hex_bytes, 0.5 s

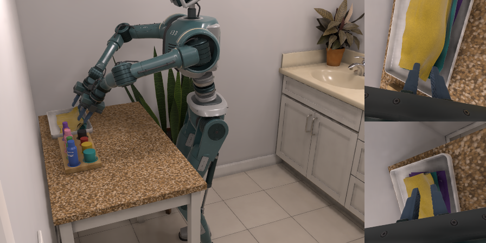R -558 724 1863, -57 82 4, 78 53 32, 22. L -486 727 1688, -58 82 3, 78 54 32, 22. Base. Camera 785, 0 40 91, 100 1 0

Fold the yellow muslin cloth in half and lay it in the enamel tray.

83C82D699800800800CD684181F69D800800800CD5800800800
